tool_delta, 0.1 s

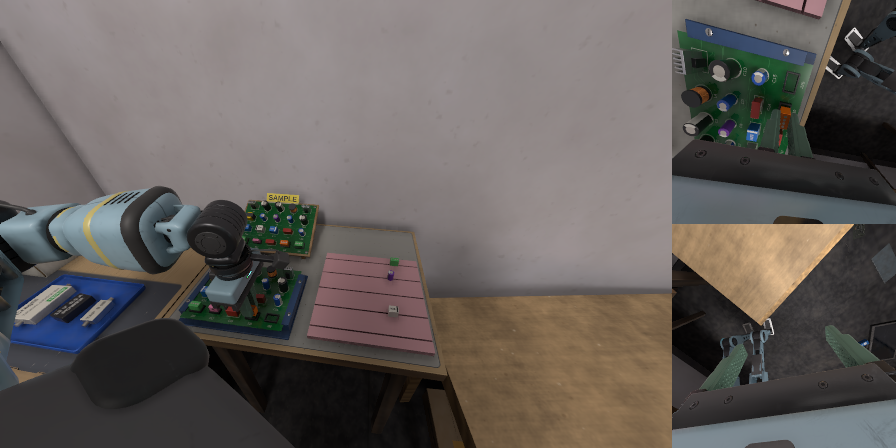R 424 253 -95, 0 100 0, 85 0 -53, 110. L -182 421 279, 0 100 0, -14 0 -99, 12. Base. Head 32 36. Camera 471, 0 59 81, 100 0 0

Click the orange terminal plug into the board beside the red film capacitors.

L499499502500500500495 B500500500 E499500
